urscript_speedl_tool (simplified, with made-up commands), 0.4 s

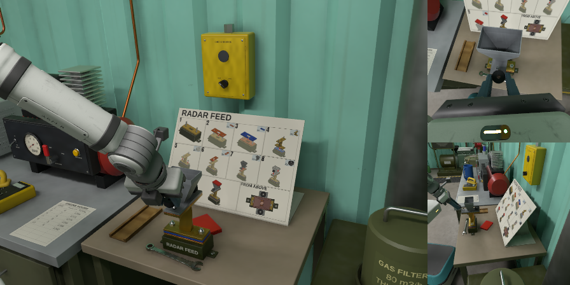R -123 423 710, 13 81 58, 98 0 -22, 29. Camera 612, -2 38 93, 100 5 0

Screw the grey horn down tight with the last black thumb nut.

speedl(in_tool([0.039, -0.003, 0.035, 0.00, 0.00, 0.00]), a=5)
rq_move(213)
